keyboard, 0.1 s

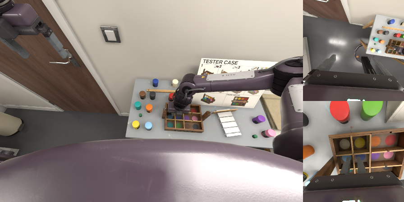R 145 680 266, 0 100 0, 100 0 -7, 20. L -333 257 301, 0 100 0, 100 0 0, 110. Base. Head 0 62. Camera 729, 0 88 47, 100 0 0

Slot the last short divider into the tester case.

R> d3 r22
